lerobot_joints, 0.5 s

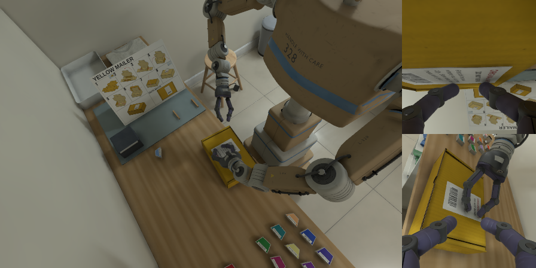R joints 35 60 -84 120 -3 -9 88, 329 -122 163, 41 77 -49, 77 1 64, 28, tips 0 -23 146, 0 22 147. L joints 66 12 -118 61 -4 26 -30, 413 -36 89, -1 -82 -58, 100 -3 1, 23, tips 0 20 146, 0 -20 146. Torso joints 620. Base. Camera 589 305 950, -14 -46 -88, -87 48 -11
{"right_j1.pos": 34.8, "right_j2.pos": 60.3, "right_j3.pos": -83.5, "right_j4.pos": 120.2, "right_j5.pos": -2.7, "right_j6.pos": -9.4, "right_j7.pos": 88.1, "right_grip.pos": 22, "right_thumb_x.pos": 0.0, "right_thumb_y.pos": -23.0, "right_thumb_z.pos": 146.2, "right_index_x.pos": 0.0, "right_index_y.pos": 21.9, "right_index_z.pos": 146.8, "left_j1.pos": 66.2, "left_j2.pos": 11.5, "left_j3.pos": -118.0, "left_j4.pos": 60.5, "left_j5.pos": -4.5, "left_j6.pos": 26.2, "left_j7.pos": -30.1, "left_grip.pos": 19, "left_thumb_x.pos": 0.0, "left_thumb_y.pos": 20.3, "left_thumb_z.pos": 146.0, "left_index_x.pos": 0.0, "left_index_y.pos": -19.7, "left_index_z.pos": 146.5, "t1.pos": 619.5, "forward.pos": 0.0, "left.pos": 0.0, "turn_left.pos": 0.0}

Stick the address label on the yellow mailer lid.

{"right_j1.pos": 34.8, "right_j2.pos": 60.3, "right_j3.pos": -83.5, "right_j4.pos": 120.2, "right_j5.pos": -2.7, "right_j6.pos": -9.4, "right_j7.pos": 88.1, "right_grip.pos": 23, "right_thumb_x.pos": 0.0, "right_thumb_y.pos": -23.1, "right_thumb_z.pos": 146.1, "right_index_x.pos": 0.0, "right_index_y.pos": 22.8, "right_index_z.pos": 146.8, "left_j1.pos": 67.5, "left_j2.pos": 17.8, "left_j3.pos": -118.4, "left_j4.pos": 65.5, "left_j5.pos": -4.3, "left_j6.pos": 27.0, "left_j7.pos": -32.0, "left_grip.pos": 19, "left_thumb_x.pos": 0.0, "left_thumb_y.pos": 20.8, "left_thumb_z.pos": 145.7, "left_index_x.pos": 0.0, "left_index_y.pos": -19.8, "left_index_z.pos": 146.5, "t1.pos": 619.5, "forward.pos": 0.0, "left.pos": 0.0, "turn_left.pos": 0.0}
